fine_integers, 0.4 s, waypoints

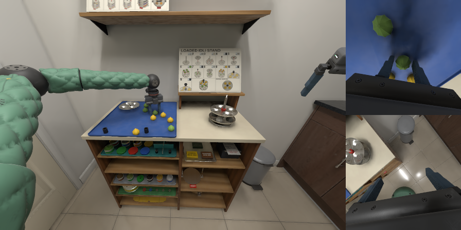R 571 -360 281, 33 -9 -94, -26 -97 0, 110. L 802 304 22, 0 0 -100, 59 -81 0, 47. Base. Camera 148 20 397, 85 20 -49, 23 -97 0
57094,-36032,28088,30265,-3949,5266,11000,80183,30414,2193,29873,9720,35,4683,0,0,0

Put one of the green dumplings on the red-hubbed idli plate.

57095,-36028,28089,30258,-3946,5272,11000,80194,30367,2194,29872,9717,78,4065,0,-3,-3
